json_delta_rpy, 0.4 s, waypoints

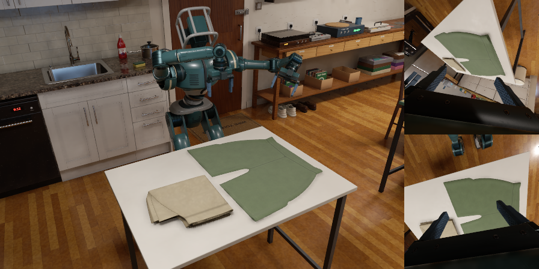R 475 -77 1134, 0 0 -100, 0 100 0, 110. L 471 321 1066, 35 -66 -66, 68 67 -31, 110. Base. Camera 1829 -826 1722, -80 38 -47, 44 90 -3

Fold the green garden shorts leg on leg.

{"right": {"position": {"x": -0.2, "y": 0.0, "z": -0.5}}, "left": {"position": {"x": 29.0, "y": -75.1, "z": -71.8}, "rotation": {"roll": 13.3, "pitch": 2.3, "yaw": -18.9}}, "base": {"forward": 0.0, "left": 0.2, "turn_left": 0.0}}
